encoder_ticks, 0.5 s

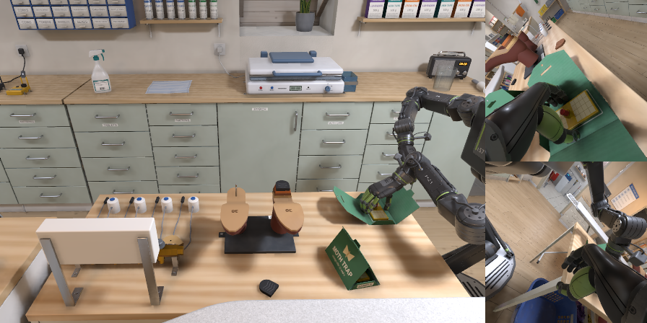R joints 51 79 -71 139 98 -39 -48, 278 -143 47, 14 21 -97, -2 98 21, 28, tips 15 25 124, 21 68 126, 4 68 125, -13 69 122, -27 71 109. L joints 66 18 -83 109 30 -96 84, 458 0 17, 1 4 -100, -100 -1 -2, 67, tips 15 -5 125, 21 -87 125, 4 -88 126, -12 -88 122, -28 -90 109. Torso joints 349. Base. Camera 971 1003 789, -2 -87 -49, -100 2 0
2625,2942,1242,3627,3167,1606,1502,28,15,25,124,21,68,126,4,68,125,-13,69,122,-27,71,109,2804,2254,1102,3289,2393,955,3000,67,15,-5,125,21,-87,125,4,-88,126,-12,-88,122,-28,-90,109,349,0,0,2048

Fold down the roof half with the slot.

2625,2942,1242,3627,3167,1606,1502,28,15,25,124,20,68,125,4,68,125,-13,69,122,-28,70,109,2825,2252,1128,3305,2420,926,2991,67,15,-5,125,21,-87,125,4,-88,126,-12,-88,122,-28,-90,109,349,0,0,2048
